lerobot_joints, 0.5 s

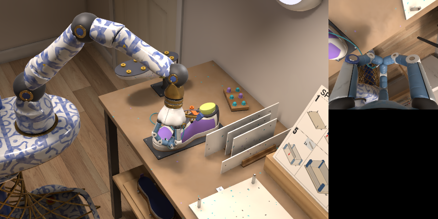R joints 26 36 -23 79 -2 66 102, 415 -399 150, -18 -20 -96, -81 -53 26, 2, tips 0 -10 131, 7 4 131, -8 5 132. Torso joints 467. Base. Camera -128 -1460 1313, 34 69 -65, 90 -43 2
{"j1.pos": 26.2, "j2.pos": 35.8, "j3.pos": -23.1, "j4.pos": 79.2, "j5.pos": -2.3, "j6.pos": 66.2, "j7.pos": 101.9, "grip.pos": 2, "thumb_x.pos": 0.0, "thumb_y.pos": -9.7, "thumb_z.pos": 131.2, "index_x.pos": 7.3, "index_y.pos": 4.0, "index_z.pos": 131.1, "middle_x.pos": -7.9, "middle_y.pos": 5.0, "middle_z.pos": 131.7, "t1.pos": 467.3, "forward.pos": 0.0, "left.pos": 0.0, "turn_left.pos": 0.0}

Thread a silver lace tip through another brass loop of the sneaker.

{"j1.pos": 40.5, "j2.pos": 43.0, "j3.pos": -8.0, "j4.pos": 78.7, "j5.pos": 3.5, "j6.pos": 58.4, "j7.pos": 67.9, "grip.pos": 0, "thumb_x.pos": 0.0, "thumb_y.pos": -3.3, "thumb_z.pos": 126.3, "index_x.pos": 6.2, "index_y.pos": 3.1, "index_z.pos": 130.4, "middle_x.pos": -1.5, "middle_y.pos": -2.4, "middle_z.pos": 124.4, "t1.pos": 466.9, "forward.pos": 0.0, "left.pos": 0.1, "turn_left.pos": 0.0}
